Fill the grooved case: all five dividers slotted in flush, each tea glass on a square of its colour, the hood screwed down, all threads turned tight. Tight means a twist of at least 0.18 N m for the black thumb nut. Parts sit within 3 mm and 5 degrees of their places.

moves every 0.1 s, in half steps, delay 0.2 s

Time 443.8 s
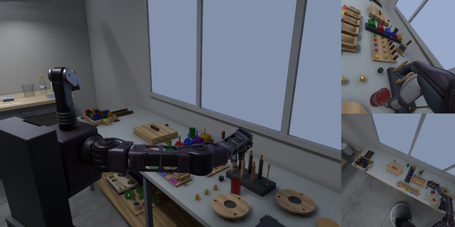C518 R568641499500600500514500599059t513503605i520575606m506575605r492534556l482533550e520595430

hold
hold
hold
R498512498
R501528494
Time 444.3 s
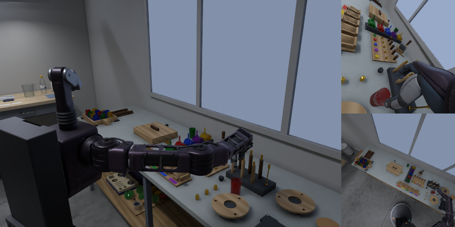C518 R568641499500600500514500599059t513503605i520575606m506575605r492534556l482533550e520595430

R505550491500502500500
R505564489
R505558489
R503540492
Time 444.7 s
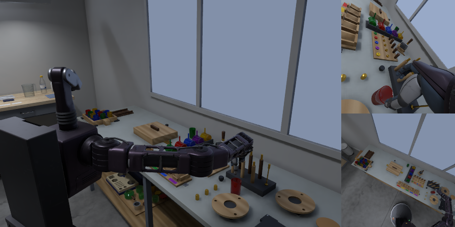C518 R569648498500600500514500599059t513503605i520575606m506575605r492534556l482533550e520598430

R500518496
hold
hold
hold
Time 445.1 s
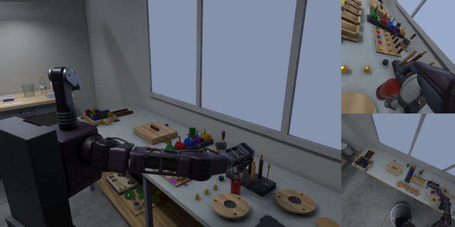C518 R570656496500600500515500599059t513503605i520575606m506575605r492534556l482533550e519601431

hold
R502506502t500499500i500502500m500502500
R505514507
R505524507
R501528506
R500524502498502498500
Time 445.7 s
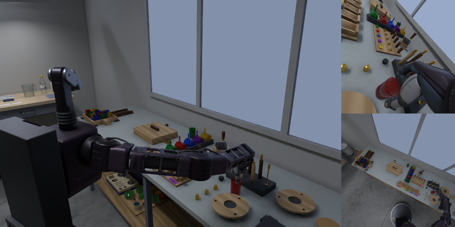C518 R571658497500600500515500599061t513503605i520576606m506577605r492534556l482533550e519602434

R498520500
R498510500
hold
hold
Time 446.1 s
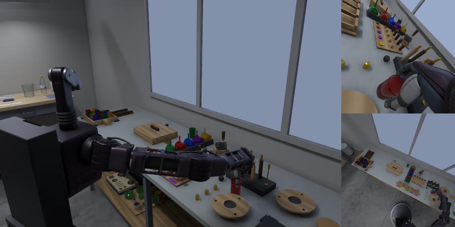C518 R572663498500600499515501599061t513503605i520576606m506577605r492534556l482533550e519604435

hold
R496500500t500504500i500496500m500495500
hold
Ri500496500m500495500
Rt500504500i500496500m500495500
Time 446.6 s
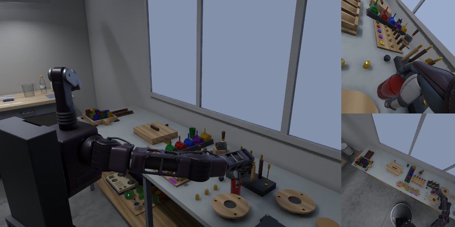C518 R572663498501600499515501599056t513505605i520574606m506573605r492534556l482533550e519605435

Ri500496500m500495500
Rt500504500i500496500m500495500
Rt500504500i500495500m500495500
Rt500504500i500495500m500494500
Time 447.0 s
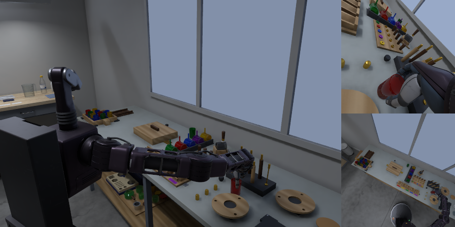C518 R572663498501600499515501599047t513509605i520569606m506568606r492534556l482533550e519605435

Rt500504500i500495500m500494500
Rt499500500i500499500m500499500
Rt500506500i500498500m500498499r500500499
Rt500513498i499496499m500495498r500500497l500500498
Rt501517498i499493499m500493498
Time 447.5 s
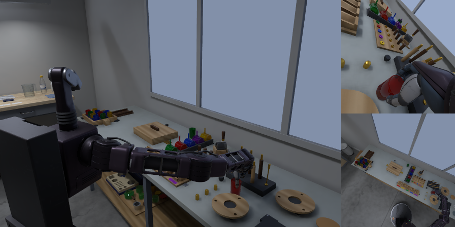C518 R572663498501600499515501599042t513510605i520565606m506564606r492534556l482533550e519605435

hold
R498498500t501516498i499491499m499491498r500500498l501500498
Rr500500498
Rr500500498l500500498
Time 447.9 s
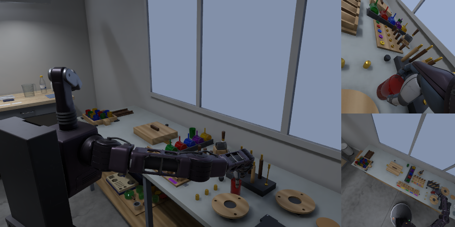C518 R572663498501600499515501599040t513512605i520565605m505564605r492534553l482533548e519605435

R496490500
R496476500t501516497r499500498l500500498
R495456509500504500500
R489436525502510500500
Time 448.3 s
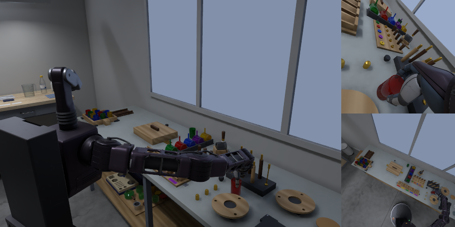C518 R572661498501600499515501599040t513512605i520565606m505564605r492534550l482533545e519604435

R481428542502520500500r500501498l500501499e506460499
R475430560500530500500
R472438569500534500500
R469442575500536500500
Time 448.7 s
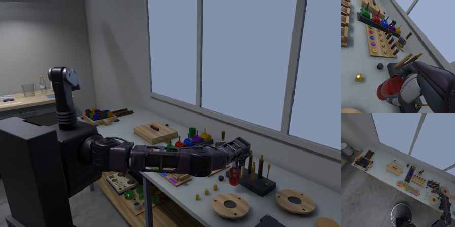C518 R569648505500600500528500596040t513512605i520565606m505564605r492534548l482534544e520596434

R469442575502536500500m501492498r500501499l500501499
R471442575502536500500
R472444571502536500500
R472446571500536500500
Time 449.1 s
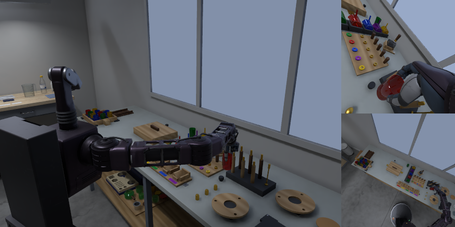C518 R564637521500600500551500586040t513512605i520565606m505564605r492535547l482535543e520590442

R475454558500530500500
R481466540502520500500
R490480521502512500500
R495492507
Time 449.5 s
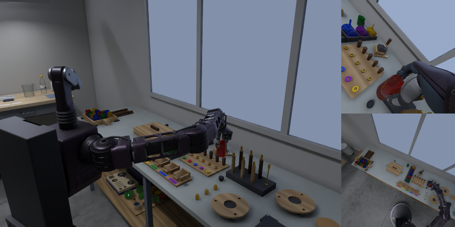C518 R559628533500600500568500574040t513512605i520565606m506564605r492535547l482535543e518585453

hold
R496498500
hold
hold
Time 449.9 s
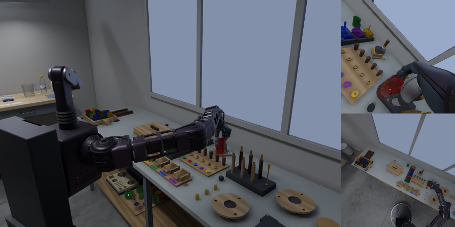C518 R559627534500600501569500572040t513512605i520565606m506564605r492535547l482535543e518585454

hold
B501501500
B503504502
B506508504
B509512506
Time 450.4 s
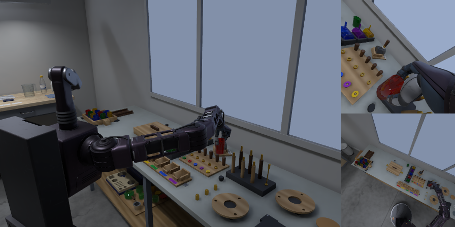C518 R559627535500600501569500572040t513512605i520565606m506564605r492535547l482535543e517585455

B513516508
B516520510
B518524512
B521528514
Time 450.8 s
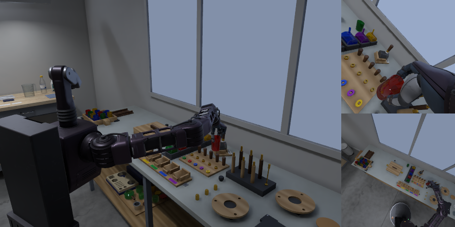C518 R554627547500600501567500574040t513512605i520565606m506564605r492535547l482535543e514585466

B524531516
B527535517
B529539519
B531542521
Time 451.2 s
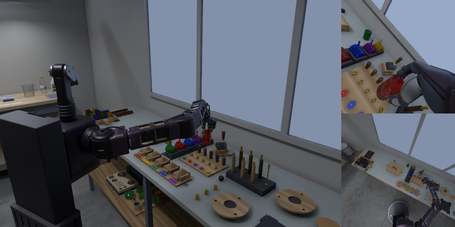C518 R544627566500600501564500577040t513512605i520565606m506564605r492535547l482535543e509585481

B533544522
B535547523
B537549524
B539551526
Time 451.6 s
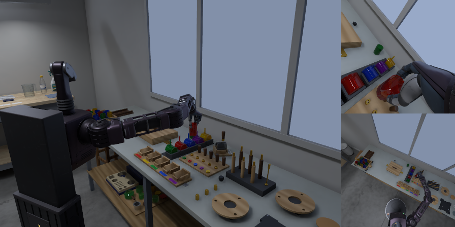C518 R525627602500600501558500581040t513512605i520565606m506564605r492535547l482535543e495585517

B540553526
B541555527
B542557528
B543558529
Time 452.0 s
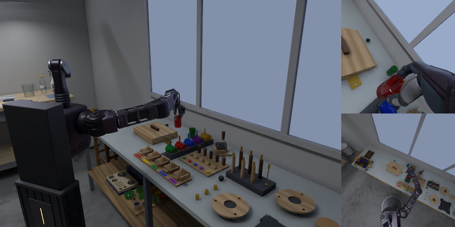C518 R502627639500600501552500586040t513512605i520565606m506564605r492535547l482535543e479585551

B544559529
B544560529
B544560530
B544559529
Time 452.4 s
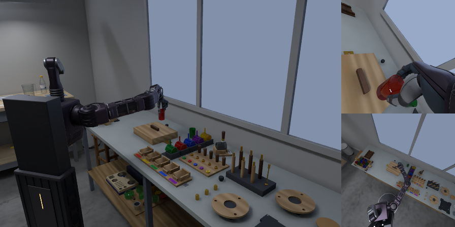C518 R472627677500600501544500590040t513512605i520565606m506564605r492535547l482535543e457585588

B545560530
B544559529
B542557528
B542556528
